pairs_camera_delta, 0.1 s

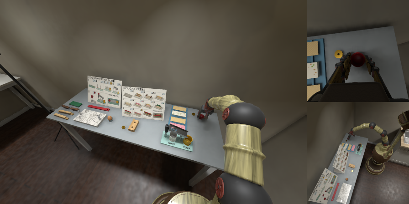R 470 136 992, 13 47 87, 93 24 -27, 45. Camera 808, 0 -74 -67

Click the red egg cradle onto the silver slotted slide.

position x=+0 y=-2 z=-1 rotation rx=+0.1 ry=+0.0 rz=+0.0 grip=-9
